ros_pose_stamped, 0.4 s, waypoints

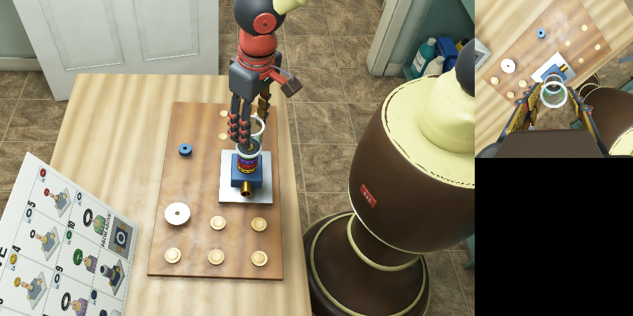R 488 -129 199, -1 0 -100, -91 -43 1, 54. Camera 777 374 864, -28 -53 -80, -91 42 4
pose: {position: {x: 0.4884, y: -0.1285, z: 0.1991}, orientation: {x: 0.844, y: -0.536, z: -0.005, w: 0.001}}
gripper: {position: 0.0542}

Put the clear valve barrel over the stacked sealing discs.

pose: {position: {x: 0.4884, y: -0.1291, z: 0.1710}, orientation: {x: 0.844, y: -0.536, z: -0.004, w: 0.000}}
gripper: {position: 0.0451}
